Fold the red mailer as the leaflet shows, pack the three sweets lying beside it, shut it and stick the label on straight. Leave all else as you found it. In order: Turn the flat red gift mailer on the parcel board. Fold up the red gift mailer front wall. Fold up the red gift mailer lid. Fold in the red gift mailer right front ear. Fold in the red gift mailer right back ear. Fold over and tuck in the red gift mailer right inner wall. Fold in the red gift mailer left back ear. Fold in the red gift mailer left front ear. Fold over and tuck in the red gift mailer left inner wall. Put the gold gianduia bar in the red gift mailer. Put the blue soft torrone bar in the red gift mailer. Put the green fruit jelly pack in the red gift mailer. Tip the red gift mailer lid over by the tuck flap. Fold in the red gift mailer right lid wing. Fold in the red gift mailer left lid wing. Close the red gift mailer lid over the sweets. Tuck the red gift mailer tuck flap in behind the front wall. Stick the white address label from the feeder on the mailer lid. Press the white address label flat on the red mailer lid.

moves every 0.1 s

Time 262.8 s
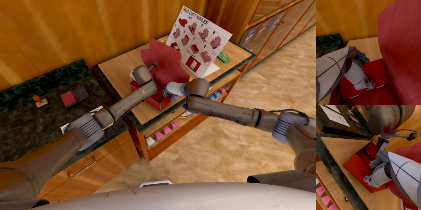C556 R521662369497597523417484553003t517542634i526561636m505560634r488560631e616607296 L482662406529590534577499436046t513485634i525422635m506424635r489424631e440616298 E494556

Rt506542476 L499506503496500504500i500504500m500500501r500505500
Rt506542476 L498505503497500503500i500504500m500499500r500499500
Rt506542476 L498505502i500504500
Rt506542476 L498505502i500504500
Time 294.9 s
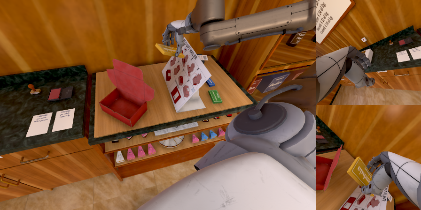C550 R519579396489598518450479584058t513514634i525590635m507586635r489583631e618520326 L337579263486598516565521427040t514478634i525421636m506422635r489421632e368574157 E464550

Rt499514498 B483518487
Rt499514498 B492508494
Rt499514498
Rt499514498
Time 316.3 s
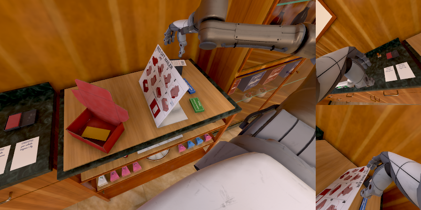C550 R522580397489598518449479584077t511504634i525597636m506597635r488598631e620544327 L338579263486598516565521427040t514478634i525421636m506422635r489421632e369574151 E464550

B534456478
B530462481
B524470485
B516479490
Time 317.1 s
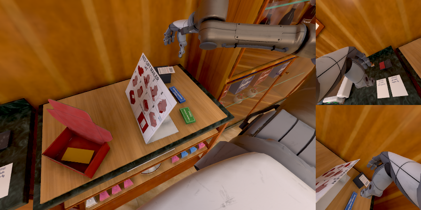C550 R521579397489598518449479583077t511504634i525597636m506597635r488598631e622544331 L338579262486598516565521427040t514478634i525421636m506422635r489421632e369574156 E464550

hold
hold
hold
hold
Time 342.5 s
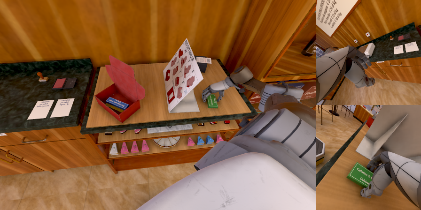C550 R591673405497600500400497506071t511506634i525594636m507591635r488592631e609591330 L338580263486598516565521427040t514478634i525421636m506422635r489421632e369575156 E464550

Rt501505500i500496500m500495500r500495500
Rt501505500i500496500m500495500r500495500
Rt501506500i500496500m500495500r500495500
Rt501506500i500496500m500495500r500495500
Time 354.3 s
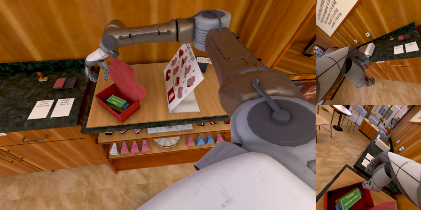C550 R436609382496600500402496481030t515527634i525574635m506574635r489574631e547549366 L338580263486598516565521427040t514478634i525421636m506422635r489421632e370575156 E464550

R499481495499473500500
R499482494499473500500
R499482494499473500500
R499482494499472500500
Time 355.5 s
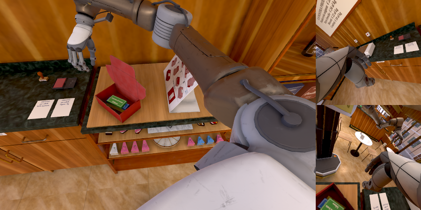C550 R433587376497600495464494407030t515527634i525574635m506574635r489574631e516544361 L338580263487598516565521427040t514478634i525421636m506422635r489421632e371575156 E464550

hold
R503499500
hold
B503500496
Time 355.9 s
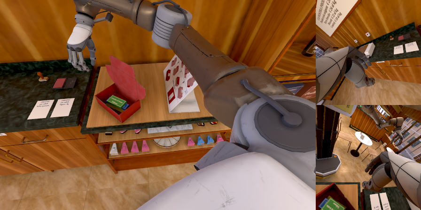C550 R433587376498600494464494407030t515527634i525574635m506574635r489574631e515543360 L338580262486598516565521427040t514478634i525421636m506422635r489421632e370575155 E464550

B511500483
B523500465
B533499451
B538498444
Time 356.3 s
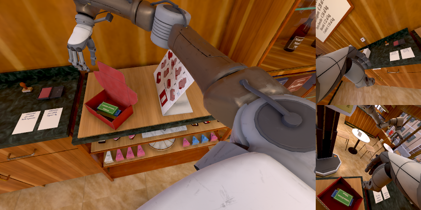C550 R433587377498600495464494407030t515527634i525574635m506574635r489574631e512544361 L338580264487598517565521427040t514478634i525421636m506422635r489421632e372575154 E464550

B538498445
B533499452
B523499465
B511499482
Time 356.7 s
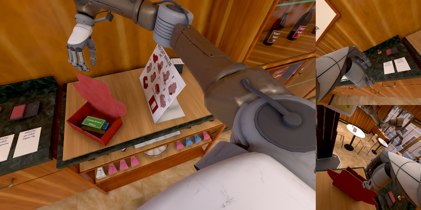C550 R434588375498600494464494407030t515527634i525574635m506574635r489574631e518543358 L339580262487598516565520427040t514478634i525421636m506422635r489421632e372574152 E464550

hold
hold
hold
hold
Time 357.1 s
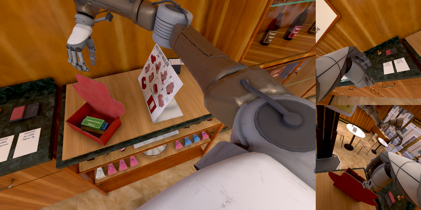C550 R433587376498600495464494407030t515527634i525574635m506574635r489574631e515544362 L338580263486598516565521427040t514478634i525421636m506422635r489421632e370575156 E464550

hold
hold
hold
hold
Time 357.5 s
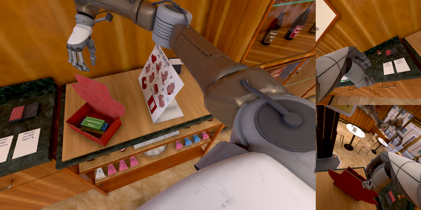C550 R433587375498600494464494407030t515527634i525574635m506574635r489574631e516543360 L338580262487598516565521427040t514478634i525421636m506422635r489421632e370575155 E464550

hold
hold
E514501
E541501
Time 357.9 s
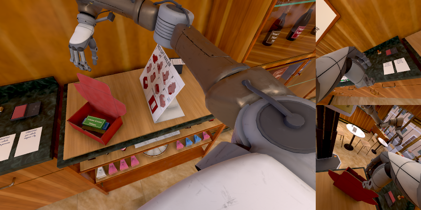C550 R437587378498600494461494408030t515527634i525574635m506574635r489574631e519543360 L339580267487598517563521425040t514478634i525421636m506422635r489421632e368575159 E465550

E575502
E600502
E608502
E595502
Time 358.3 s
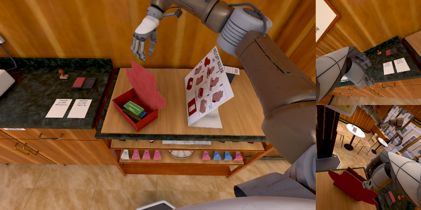C551 R501587392496600496428494431030t515527634i525574635m506574635r489574631e570543344 L368580329494598520529521407040t514478634i525421636m506422635r489421632e352575218 E488550

E564501
hold
hold
hold
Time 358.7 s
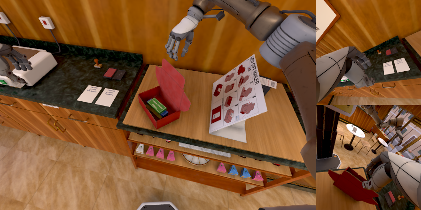C551 R528587390495600497418494443030t515527634i525574635m506574635r489574631e588543332 L386580350498598521513521403040t514478634i525421636m506422635r489421632e353574243 E498550

hold
hold
hold
R497518494501501499500 L517516499499506500500m500499500r500499500
R493536490502501498500 L532533498498511500500t499504500i500496500m500495500r500495500
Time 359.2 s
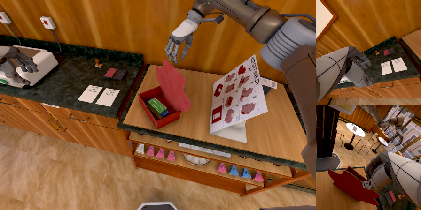C551 R527592389496600498417496444030t515527634i525574635m506574635r489574631e589545332 L391585350499598520507520402040t514478634i525421636m506421635r489421632e353576244 E498550

R495540492 L539541498497513500500i500495500m500495500r500495500
R498533495 L539540499497513500500
R499530497500500500500e495514500 L538540499497514500500
R500527498 L537540498498514500500
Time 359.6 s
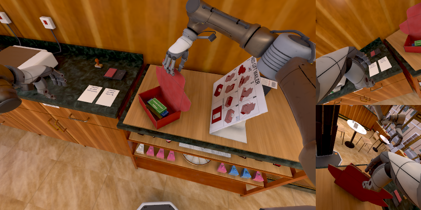C551 R526607387497600498417497444030t515527634i525574635m506574635r489574631e590553331 L407603349502599515487515402049t513481634i525416636m506416635r489416632e356585246 E498550

R500515498 L537540497498513500500
L538540498497513501500
R501499498 L539540498497513501500
R502499498 L539540498498513500500
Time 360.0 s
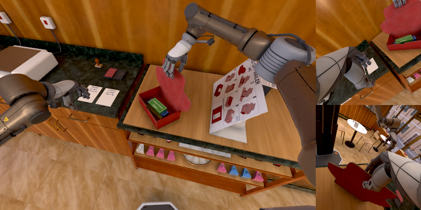C551 R526610387497600498417497444030t515527634i525574635m506574635r489574631e589555331 L423621349503599511468511406049t513481634i525416636m506416635r489416632e362595250 E498550

L538540499498512500500
L535537499498509501500
L522522498499505500500
L508507498500502500500
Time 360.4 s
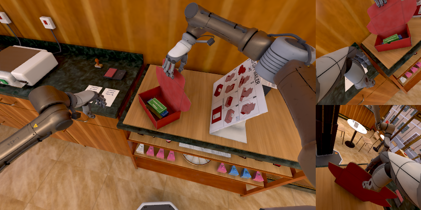C551 R525610387497600498417497444030t515527634i525574635m506574635r489574631e589555330 L434634349503600508458509410049t513481634i525416636m506416635r489416632e369605254 E498550

hold
hold
hold
hold
R502499499 L501498500
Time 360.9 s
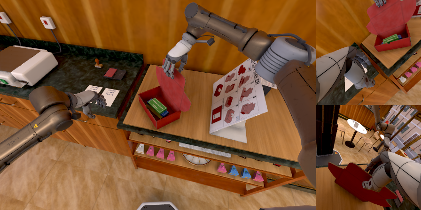C551 R526610387497600498417497444030t515527634i525574635m506574635r489574631e590555331 L434634349504600508457509410049t513481634i525416636m506416635r489416632e369605254 E498550

R502499499 L501498501
R502499499
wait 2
Rt500502500i500498500m500498500r500499500
Rt501505500i500495500m500495500r500495500
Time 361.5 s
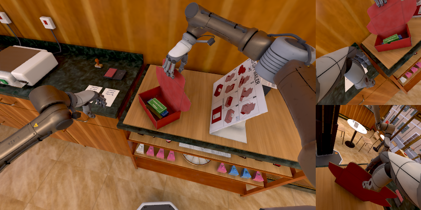C551 R526610387497600498417497444029t515528634i525573635m506573635r489574631e589555331 L434633349504600508457509410049t513481634i525416636m506416635r489416632e369604254 E498550

Rt501505500m500495500
Rt501505500i500495500m500495500r500495500
Rt501504500i500495500m500495500r500495500
Rt501504500i500495500m500495500r500495500
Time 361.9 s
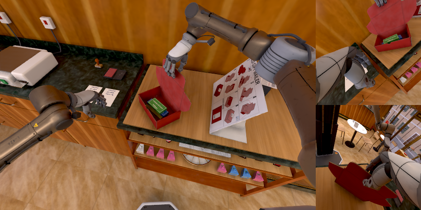C551 R526610387497600498417497444016t516534634i525567635m506567636r489568631e589555331 L434634349504600508457509410049t513481634i525416636m506416635r489416632e369605254 E498550

Rt501504500i500495500m500494500r500495500
Rt501504500i500495500m500494500r500495500
Rt501504500i500495500m500494500r500495500
Rt501504500i500494500m500494500r500495500
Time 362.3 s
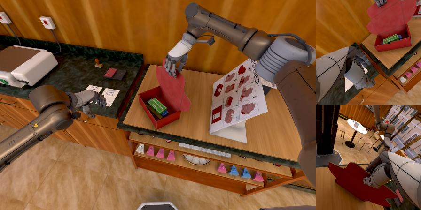C551 R526610387497600498417497444005t517539634i525560636m506559636r489561631e589555331 L434634349504600508457509410049t513481634i525416636m506416635r489416632e369605254 E498550

Rt501504500i500494500r500495500
Rt500502500r500496500
Rt502516494i498491496m500495497r500494500
Rt504533484i496483491m499491494
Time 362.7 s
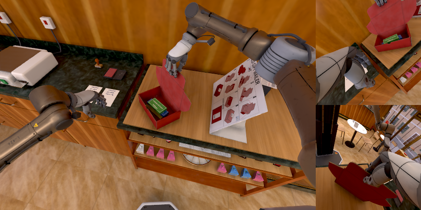C551 R526610387497600498417497444000t517541635i525556636m506556636r489555632e589555331 L434634349504600508457509410049t513481634i525416636m506416635r489416632e369605254 E498550

Rt506543474i494477486m499487492
Rt506541475i493477487m499488493r500492496
Rt506541476r500491496
Rt505540476
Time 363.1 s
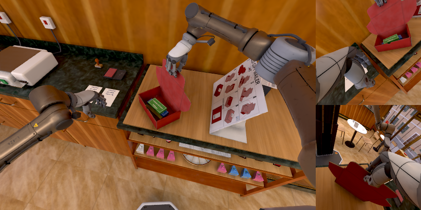C551 R526610387497600498417497444000t517543633i525557635m504555635r488554632e590555330 L434633349504600508457509410049t513481634i525416636m506416635r489416632e369604254 E498550

Rt505540477i495476487
Rt505540477
Rt505540477
Rt505540477
R500497498t505540477
Rt505540477
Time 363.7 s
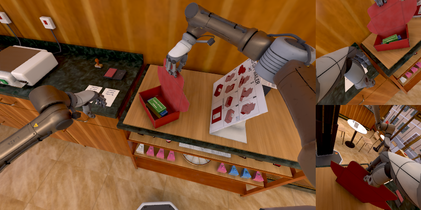C551 R526610387497600498417497444000t517543633i525557635m504555635r488552632e589555330 L434633349504600508457509410049t513481634i525416636m506416635r489416632e369604254 E498550

Rt504540477
Rt504540477
Rt504540477
R500499498504501495500t504540477
R498501497509501485500t504540477
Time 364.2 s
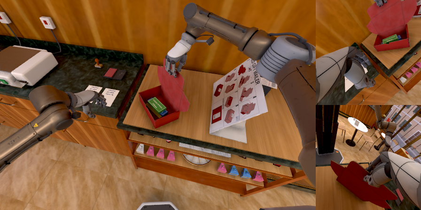C551 R526610387503600502417504445000t517543633i525557635m504555635r488552632e590555330 L434634349503600508457509410049t513481634i525416636m506416635r489416632e369604254 E498550

R496502495513500478500t504540477
R495503494514500475500t504540477
R495504495515500475500t503540476m502489494e484482505
R495506496515500476500t503541476
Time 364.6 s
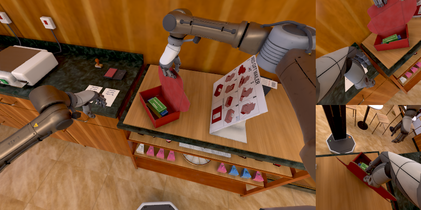C551 R525611387538590522426544449000t517542634i525556635m506555635r488551631e587547332 L435633349504600508457509410049t513481634i525416636m506416635r489416632e369604255 E498550

R497507496515500475500t503541476m501490495
R498508496514500475500t503541476m499491495
R498509497514500475500t503541476m498491495
R498511497515499475500t503541476
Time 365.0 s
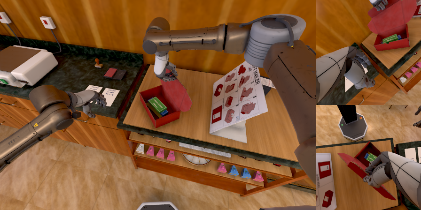C551 R524613387566565537447576462000t517542634i525556635m507555635r488552631e576543334 L435633349503600508457509410049t513481634i525416636m506416635r489416632e369604255 E498550

R499512497515499475500t503541476
R500515497515500475500t503541476i495478488
R500517498515500475500t503542476
R500520498515500475500t503542476r501493496e456518497
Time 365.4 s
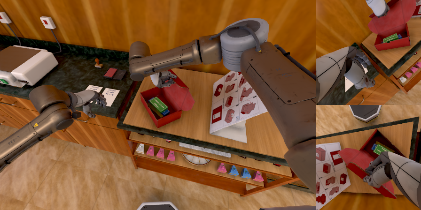C551 R524618387584527547480596480000t517542634i525555635m507554634r488552632e560547335 L435633349503600508457509410049t513481634i525416636m506416635r489416632e369605255 E498550

R501519498513500479500t503542476
R501517498509499484500t503542476r501492496
R502508498503499495500t503541476
R502496498495500510500t503541476
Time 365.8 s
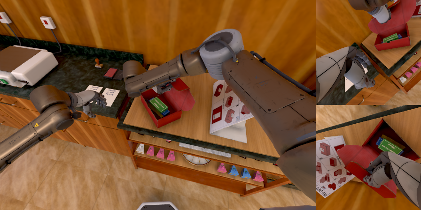C551 R524622386586509550496599490000t517542634i525555635m507555635r489553632e550553334 L435634349504600508457509410049t513481634i525416636m506416635r489416632e370605255 E498550

R502486498489500520500t503541477r500491495
R500483497486500524500t503541477
R497484496485500525500t503541477
R494486494485500526500t503541477
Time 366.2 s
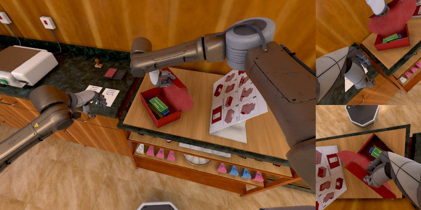C551 R522617385577547544463588470000t517542633i525556635m507555635r490553632e563546335 L435634349504600508457509410049t513481634i525416636m506416635r489416632e369605254 E498550

R492487493486500526500t503540477
R492488493486501525500t503540477
R495490494488500520500t503540477e519501499
R499494497494500511500t503540477e508499499
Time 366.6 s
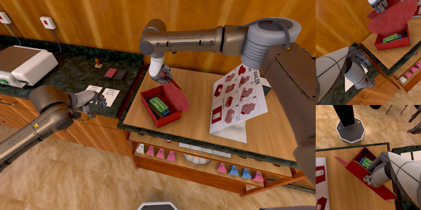C551 R518614383558574533439567457000t517543633i525556635m507555635r490553632e574545334 L435634349504600508457509410049t513481634i525416636m506416635r489416632e369605254 E498550

Rt503540477
Rt503540477
Rt503540477
Rt503540477
Rt503540477
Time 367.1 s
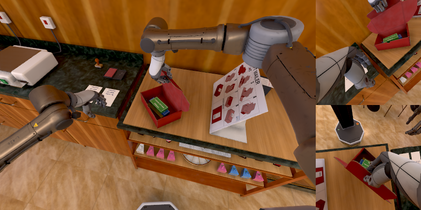C551 R518614383557575533438566456000t517543633i525556635m507555635r490553632e575544334 L435633349504600508457509410049t513481634i525416636m506416635r489416632e369604254 E498550

R502500499t503540477m499491496r500491495
Rt503540477
Rt502540477i495478489
Rt502540477
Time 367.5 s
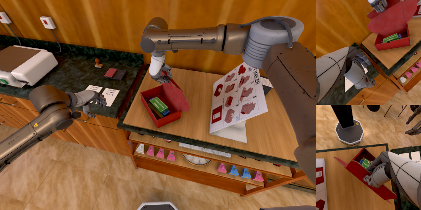C551 R518614383557575533438566457000t517543633i525556635m507555635r490553631e575544334 L435633349504600508457509410049t513481634i525416636m506416635r489416632e369604254 E498550

Rt502540477m499491495
Rt502540477
Rt502540477 L505498499500501500500
Rt502540477 L524495497501504499500
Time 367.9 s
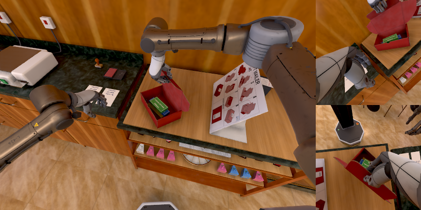C551 R518614383557575533438566457000t517543633i525556635m507555635r490553631e575544334 L436633349504600508456509410049t513481634i525416636m506416635r489416632e369605255 E498550

Rt502540477 L544492495502508499500
Rt502540477 L555491494502511499500
Rt502540477r499490494 L557490493502512498500
Rt503540477 L555490493502511498500
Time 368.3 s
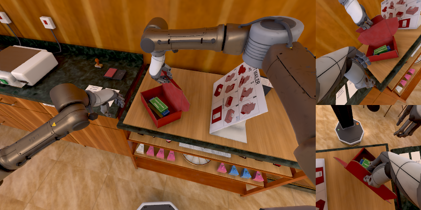C551 R518614383557575532438566457000t517543633i525556635m507555635r489553631e575544334 L459630347507599510443513419049t513481634i525416636m506416635r489416632e377609264 E498550

Rt503540477 L554490494503511498500
Rt503540477 L555491494503511498500
Rt502540477 L555491493502511498500
Rt502540477 L555490494502511498500
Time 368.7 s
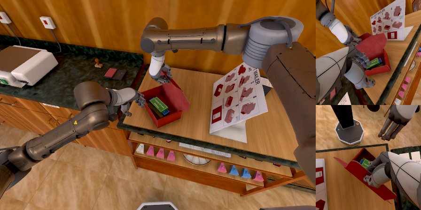C551 R518614383557575532438566456000t517543633i525556635m507555635r488553631e575544334 L482626345511599512431517429049t513481634i525416636m506416635r489416632e389614276 E498550

Rt502540477 L555490494502511497500
Rt502540477 L555491494502511498500
Rt502540477 L555493495503510499500
Rt502540477 L555496498505509501500
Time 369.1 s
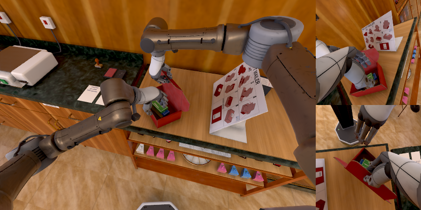C551 R518614383557575532438566456000t517543633i525556635m507555635r488553631e575544334 L506623343515598514421520442049t513481634i525416636m506416635r489416632e404616288 E498550

Rt502540477 L556498500507508503500
Rt502540477 L556499501508508504500
Rt502540477 L555500502508507504500
R501500498t502540477 L551503507507505503500
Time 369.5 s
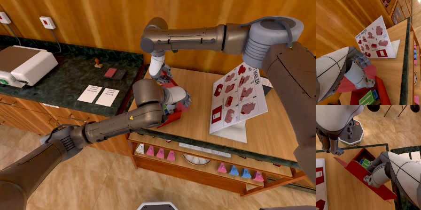C551 R517614383557575532438566456000t517543633i525556635m507555635r488553631e575544334 L526623345511597522415521452049t513481634i525416636m506416635r489416632e423615299 E498550

Rt502540477 L544508511505504501500
Rt502540477 L530517512
Rt502540477 L514525509502501498500
Rt502540477 L498526504502500497500
